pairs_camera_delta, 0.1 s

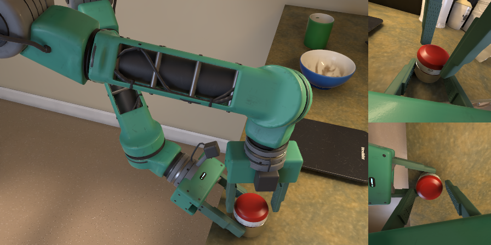R 122 149 657, -2 76 65, 100 -1 3, 71. L 120 178 683, 82 57 -12, -49 56 -67, 61. Base. Camera 593, 1 -76 -64

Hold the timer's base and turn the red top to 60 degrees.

R: position x=+0 y=+0 z=+0 grip=-19 | L: position x=+0 y=+0 z=+0 rotation rx=+0.1 ry=+0.0 rz=+0.1 grip=-9 | base forward=+0 left=+0 turn_left=+0.0
